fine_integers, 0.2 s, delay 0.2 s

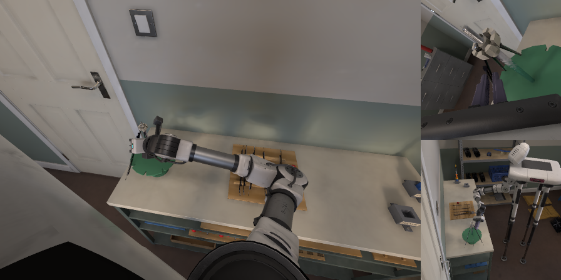R 479 501 214, 8 85 -51, 78 -37 -50, 8. Base. Head 30 47. Camera 239 40 709, 59 34 -73, 50 -87 0
47889,50132,21384,-19751,-9060,-6166,843,0,0,0,5249,8211

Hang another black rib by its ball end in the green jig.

48328,49971,20703,-19937,-9611,-6737,42,2,-27,-1,5252,8209
